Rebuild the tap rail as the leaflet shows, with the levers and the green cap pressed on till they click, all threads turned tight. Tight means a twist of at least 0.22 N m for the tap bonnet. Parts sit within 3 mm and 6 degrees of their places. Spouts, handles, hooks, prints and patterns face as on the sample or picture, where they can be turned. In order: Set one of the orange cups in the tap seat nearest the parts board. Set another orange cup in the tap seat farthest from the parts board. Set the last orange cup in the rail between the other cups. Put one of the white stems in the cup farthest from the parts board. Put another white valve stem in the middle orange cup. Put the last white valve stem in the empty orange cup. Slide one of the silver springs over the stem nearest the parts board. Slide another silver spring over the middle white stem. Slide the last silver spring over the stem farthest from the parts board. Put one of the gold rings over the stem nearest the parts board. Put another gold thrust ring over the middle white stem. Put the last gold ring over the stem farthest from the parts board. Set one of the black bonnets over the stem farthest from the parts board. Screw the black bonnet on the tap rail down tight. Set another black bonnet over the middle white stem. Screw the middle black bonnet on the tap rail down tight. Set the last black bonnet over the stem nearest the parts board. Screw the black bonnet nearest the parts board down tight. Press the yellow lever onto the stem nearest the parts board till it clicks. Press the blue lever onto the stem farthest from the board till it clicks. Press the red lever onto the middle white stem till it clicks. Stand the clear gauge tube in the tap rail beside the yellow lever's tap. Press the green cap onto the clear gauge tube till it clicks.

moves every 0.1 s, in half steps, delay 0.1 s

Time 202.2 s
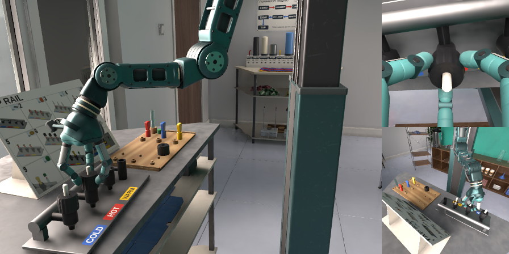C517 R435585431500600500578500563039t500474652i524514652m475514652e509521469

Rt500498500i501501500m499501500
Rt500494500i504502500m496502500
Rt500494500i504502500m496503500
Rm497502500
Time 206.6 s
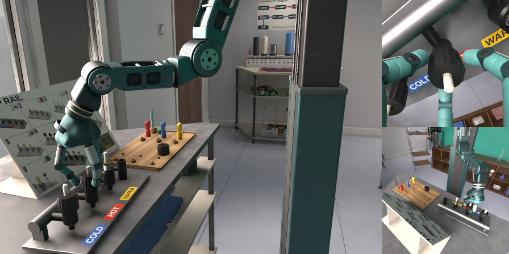C517 R435585431509600502597490523042t500471653i526515653m475514653e504519465

Rt500506500i495497500m505497500
Rt500502500i499500500m501500500
Rt500505498i493496497m507496497
Rt500511495i485491493m515491492
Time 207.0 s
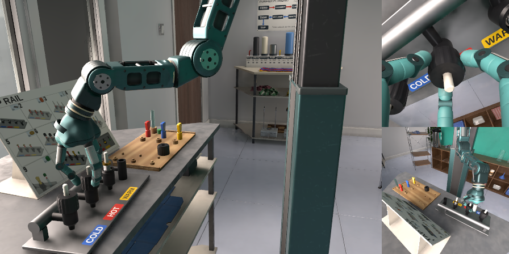C517 R435585431510600502597490523039t500473653i525514653m476514653e504519465

Rt500517492i479488489m522487488
R500500500500502500500
R501500502501536497500
R501500502501578497500
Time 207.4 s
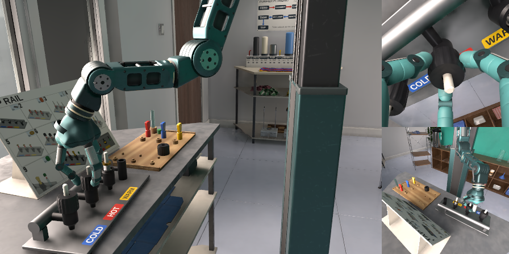C517 R435585431511599501599489512036t500474652i523513652m478513652e504519464

R501500502500600500500
R502498504500608500500
R503498501500610500500
R503500501502610499500
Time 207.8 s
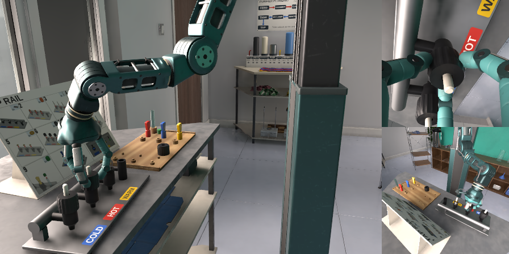C517 R435585432508599493578489438036t500474652i523513652m478513652e499516459

R503498501502610499500
R503498501500612500500
R502498499500612500500
R502498499500610500500
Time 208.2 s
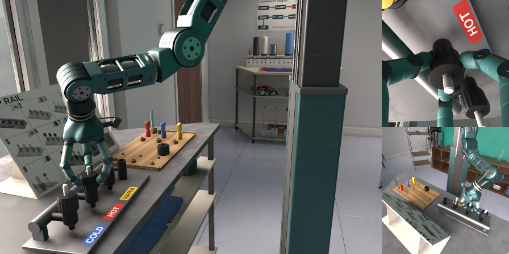C517 R435585432500599489506489401036t500474652i523513652m478513652e491510454

R502498499499610498500
R502498499499610498500
R501498497500608500500
R501498497500608500500
